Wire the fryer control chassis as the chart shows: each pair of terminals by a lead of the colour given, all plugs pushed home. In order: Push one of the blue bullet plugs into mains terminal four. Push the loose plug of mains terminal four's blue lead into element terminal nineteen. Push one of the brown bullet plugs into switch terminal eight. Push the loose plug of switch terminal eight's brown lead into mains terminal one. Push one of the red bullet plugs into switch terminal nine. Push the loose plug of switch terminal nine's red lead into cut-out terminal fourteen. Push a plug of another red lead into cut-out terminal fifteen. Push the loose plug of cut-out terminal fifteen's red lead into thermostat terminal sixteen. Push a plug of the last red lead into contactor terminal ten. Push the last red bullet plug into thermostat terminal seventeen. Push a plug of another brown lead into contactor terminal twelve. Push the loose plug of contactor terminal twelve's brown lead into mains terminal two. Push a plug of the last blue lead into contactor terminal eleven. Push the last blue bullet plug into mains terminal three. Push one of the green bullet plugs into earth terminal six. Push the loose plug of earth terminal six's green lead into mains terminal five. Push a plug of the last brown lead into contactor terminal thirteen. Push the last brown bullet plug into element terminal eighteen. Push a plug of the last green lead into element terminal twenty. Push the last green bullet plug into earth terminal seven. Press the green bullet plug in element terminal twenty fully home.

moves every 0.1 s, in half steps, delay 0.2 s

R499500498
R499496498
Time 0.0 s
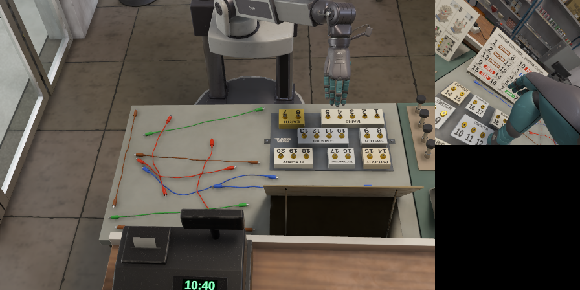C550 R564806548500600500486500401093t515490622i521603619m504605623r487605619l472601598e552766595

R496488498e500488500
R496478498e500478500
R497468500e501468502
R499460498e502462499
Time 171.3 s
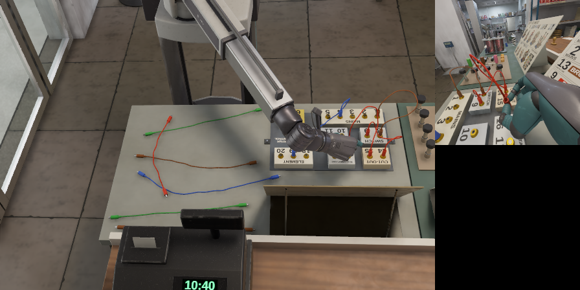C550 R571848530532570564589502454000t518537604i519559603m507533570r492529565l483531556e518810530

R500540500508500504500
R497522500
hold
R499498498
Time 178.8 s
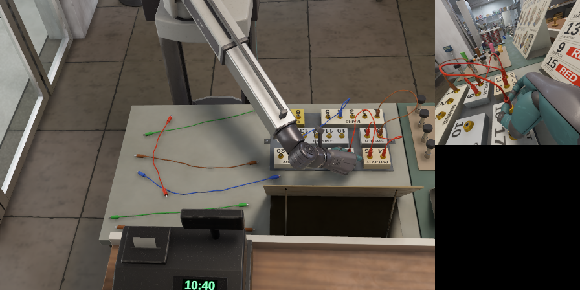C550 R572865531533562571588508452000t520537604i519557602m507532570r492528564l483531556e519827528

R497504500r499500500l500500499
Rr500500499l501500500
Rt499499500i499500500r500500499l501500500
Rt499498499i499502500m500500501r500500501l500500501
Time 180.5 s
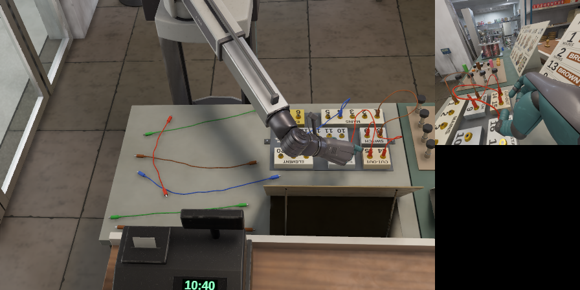C550 R568843524538570560587495451012t518526604i518570605m506536586r491532577l481532569e513806527

R411478490468498493500
R397500489471500496500
R395506489471500496500
R396506490469498497500
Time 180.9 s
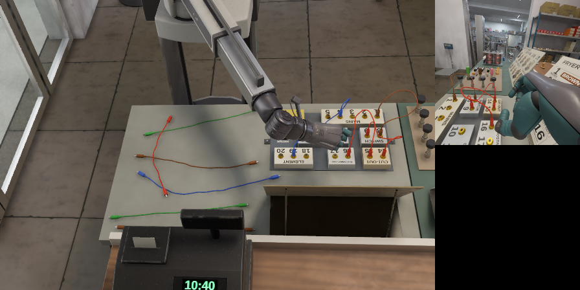C550 R556830522541581542588477458012t518526604i518570605m506536587r491532578l482532570e501795532

R396506490467498501500
R396508490466500502500
R395508489466500502500
R395506489464498504500
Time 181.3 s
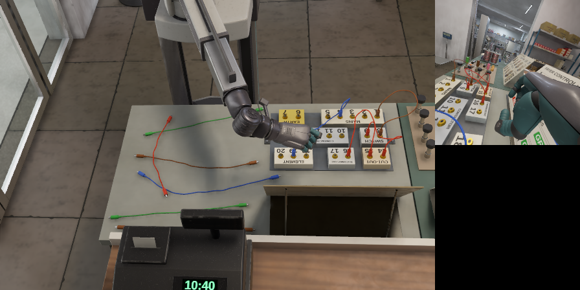C550 R533832519542588522588466466012t517526604i518570605m506536587r491532578l482532570e480795538

R396506490464498507500
R396506490462500508500
R397506489464500509500
R399508490465500511500
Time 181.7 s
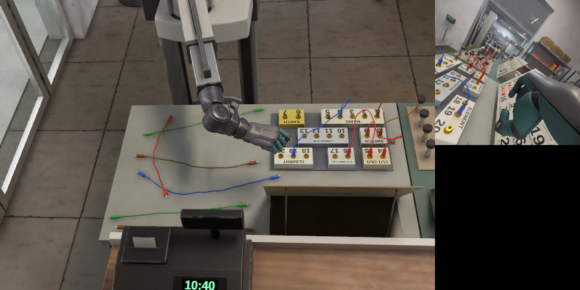C550 R513833516541591500588460475012t517526604i518570605m506536587r491532578l482532570e461795545

R399508490466500512500
R397506489466500512500
R397506489466500515500
R396508490467502517500
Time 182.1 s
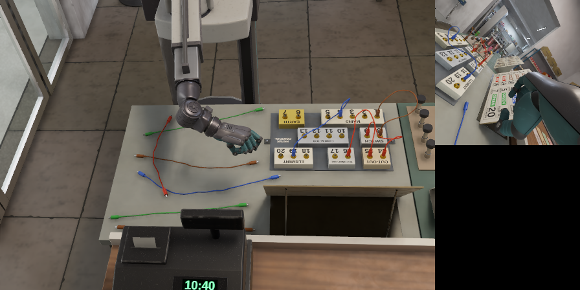C550 R487835513534590471592462488012t517526604i518570605m506536587r491532578l482532570e444795552

R396508490467502517500
R396506490468502518500
R397506489471502519500
R397508489474502519500
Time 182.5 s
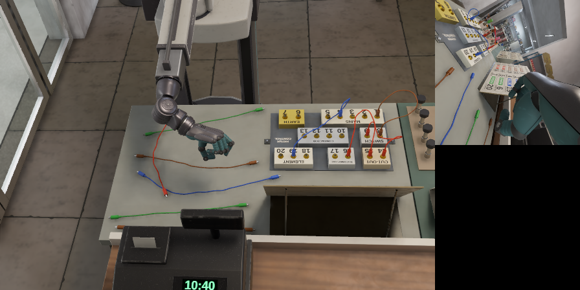C550 R464836511524582449595470496012t517526604i518570605m506536587r491532578l482532570e428796558

R396512490475504520500
R399516490478504521500
R400524489481504518500
R411542490486502517500
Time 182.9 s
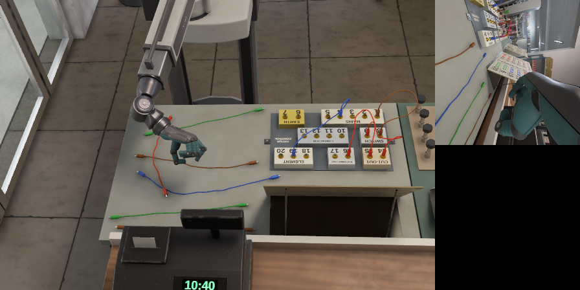C550 R441837508512572432599483500013t517526604i518570605m506536587r491532578l482532570e414798563

R426560492490500516500
R450572492495500512500
R471576496499498508500
R487564497502496506500
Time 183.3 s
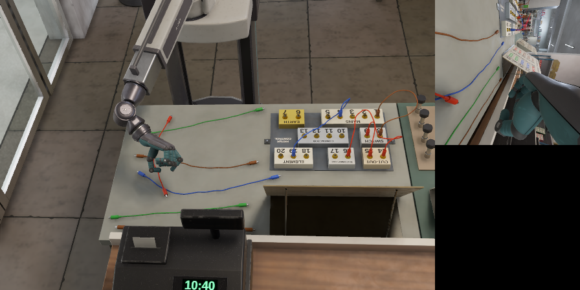C550 R421846506503564423600496500013t517526604i518570605m506536587r491532578l482532570e401806564

R496544498504498502500
R497524500
hold
R500500500
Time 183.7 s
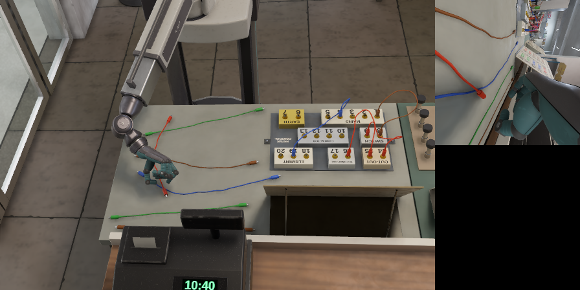C550 R417859505502564423600500502013t517526604i518570605m506536587r491532578l482532570e398816562

hold
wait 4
R502502499
hold
R499500498
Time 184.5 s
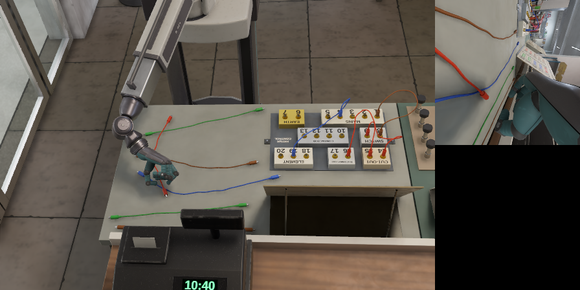C550 R417861506502565424600500502013t517526604i518570605m506536587r491532578l482532570e398817562

hold
R499506498t500503500i500497500
R497518497500502500500t500503499i500497499r500500499
R496532495500506500500t501510497i502490496m500499497r500499496l501500498
R496544493500508500500t500501500i500498500m500501500r500500499l500500501
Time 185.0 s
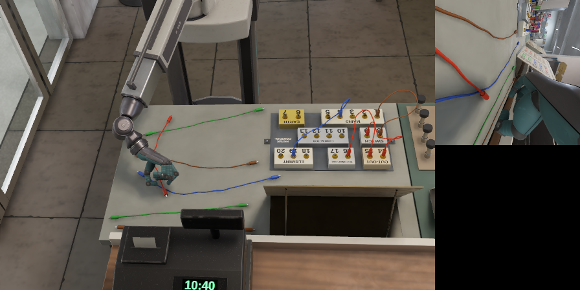C550 R417861505502565424600500502012t517526604i518570605m506536587r491532578l482532570e398817562

R498544494500506500500t500504499i500495498m500500499r500499499l500500499
R497538497t500497502i499503502m500501502r500500501l500500502
R499528498m500500501
R499520498t500497501
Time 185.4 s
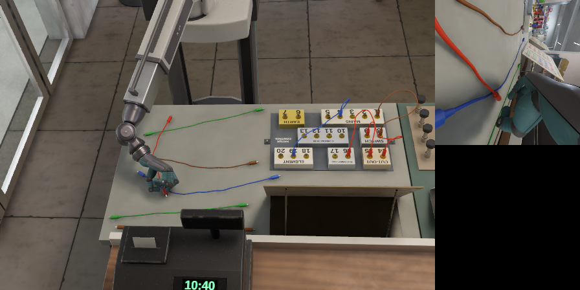C550 R417870504498565424600500498004t518532603i518564604m506536586r492531577l482532570e398825562

R498512504
R499506511
R500502513
hold
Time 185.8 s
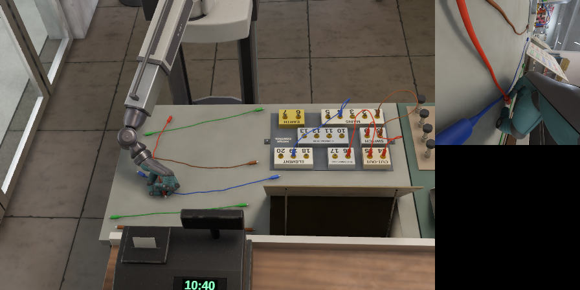C550 R416874505498564424600500497007t518530604i518566605m506536587r492531578l482532571e398829562

R500502500
hold
Rt500499500i500501500
R500504500t500503501i500497500
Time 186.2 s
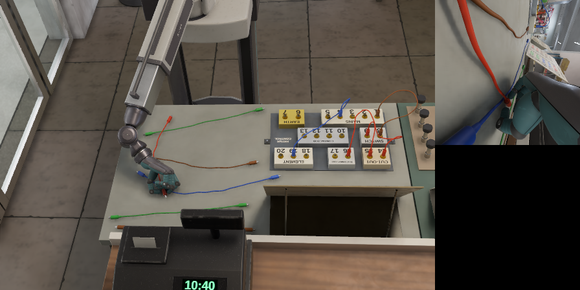C550 R416874506498564424600500497007t518529604i518566605m506536587r492531578l482532571e398829563

R500506500503500500500t500505500i501495499
R499506498
R499506498504500502500i501495499
Rt500502500
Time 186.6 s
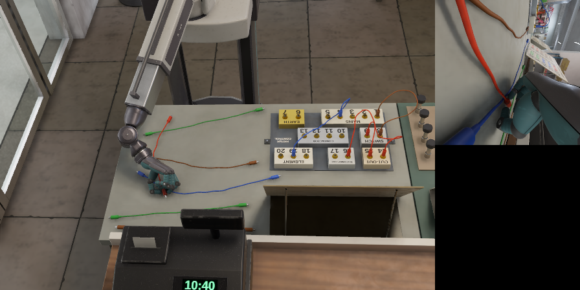C550 R417874506498565424600500497004t517531604i518565605m506536587r492531578l482532571e399828563

R497506497503500500500
R496506498503500500500t500502500i501495499
R496506498503500500500t500502500
Rt500502500
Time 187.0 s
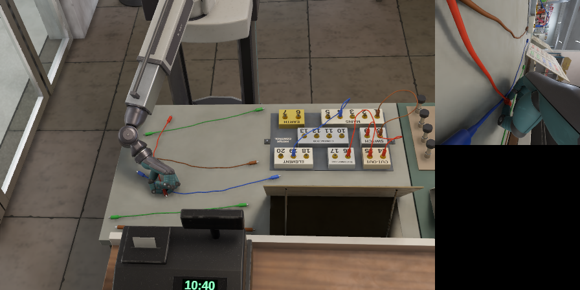C550 R417874506498567426600500497000t517535604i518563605m506536587r492531578l482532571e399828563

R497506497501500502500t500500499i500498499l501501500
Rt501504497i501493497m500499496r500499496l501500497
Rt501508494i502489494m500498496l502499496
Rt501508495m500498496r500499496l502499496
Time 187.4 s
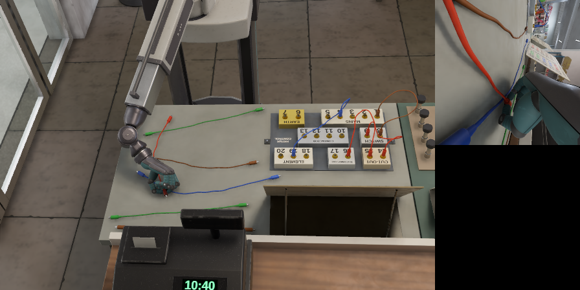C550 R417874507498568427600500497000t517536604i518562604m506536587r492531578l482532571e399828562

Rt501509497i502490495m500498496r500499496l502499496
R497506500501500502500t501508497i502490495m500498496r500499496l501499496
R497506500503500500500m500499496r500499496l501499496
R497506497t501508496i502489494m500499496r500499496l501499496
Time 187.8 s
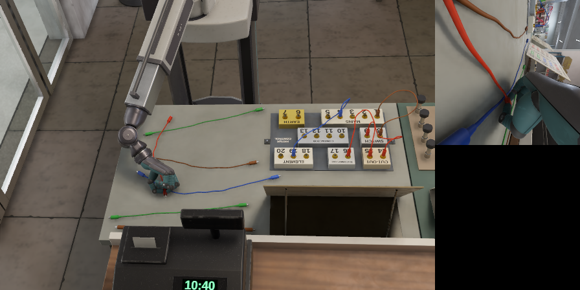C550 R417874506498568427600500497000t518538602i519560603m506534582r492530575l483531566e399828562

Rm500499496r500499496
Rm500499496r500499496l500500498
Rm500499496r500499496
hold
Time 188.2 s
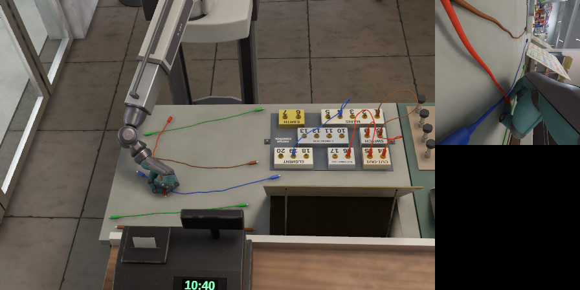C550 R417874507498569427600500497000t517538602i519560604m507532576r492529569l484529560e399827562

R497490503m500500497r500500497l500501499
R495470509498502501500
R495444519499508498500t501506497i502491495m500501498r500500497l501501499
R499424530502514496500t500503499i501495497m500501498l501501499
R501414536502518493500r500501497
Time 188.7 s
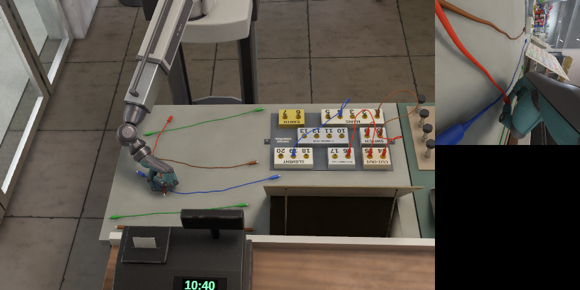C550 R416871508497569427600500496000t518538603i519560604m507532571r492528566l483530558e399824563

R501408538502520490500t500504498i501494497
R499406540504522489500t501506497i502493496
R497408537504522486500t501507496i502492495r499500499
R489408515503524485500t501509496i502491495
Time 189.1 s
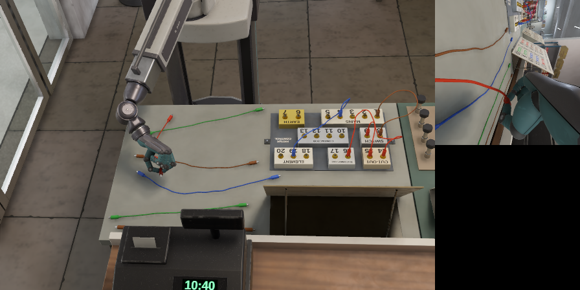C550 R416853515491570429599496483000t518537603i519560604m507533570r493529564l483531556e402809574

R479408487503524485500t501510495i501490494
R486406470502522483500l500500501
R500406466500520482500i502489494
R524412467499518480500i502489494
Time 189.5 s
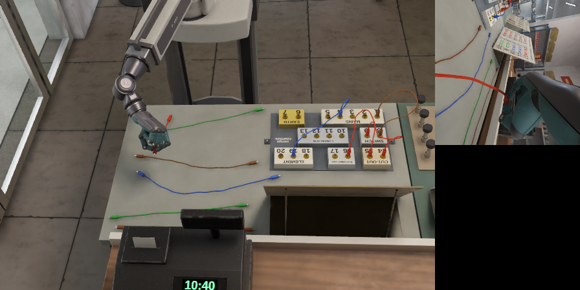C550 R414832519486573434593486466000t518538603i519559604m507533570r492529564l483531556e403792582

R546420467499514480500
R561424470501510476500
R568430472502508475500
R575436477504508473500
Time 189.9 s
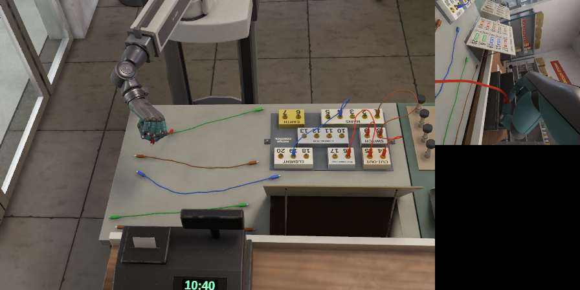C550 R419813512488576436585474453000t518538603i519559604m507533570r492529564l483531556e408779578

R581442482505508472500
R585450487507506471500
R589458491510506468500
R591472497514506467500
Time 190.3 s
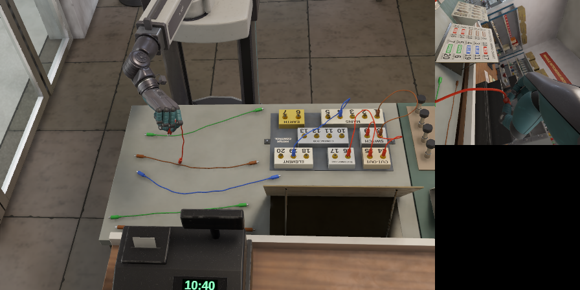C550 R433800508498579439576462447000t518538603i519559604m507533570r492529564l483531556e419769575

R592488502517504468500
R584510501520504471500
R573530497524504472500
R562546493527506473500
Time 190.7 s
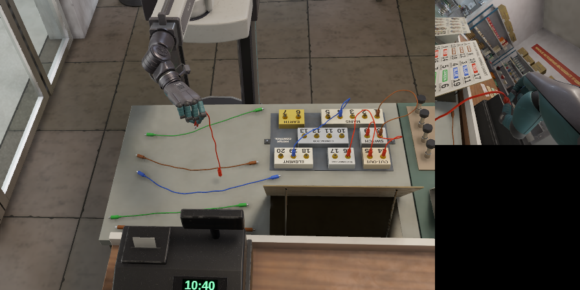C550 R457792507516584448561450438000t518538603i519559604m507533570r492529564l483531556e432765573

R554554489526508475500
R557554484528508477500
R566548479528508477500
R575534472525508477500
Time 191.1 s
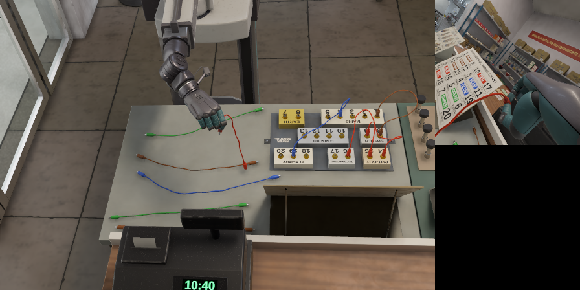C550 R472801507531588464548453426000t518538603i519559604m507533570r492529564l483531556e441771568

R584518464524508475500
R589506463521508475500
R593498465521508475500
R595494471519508476500
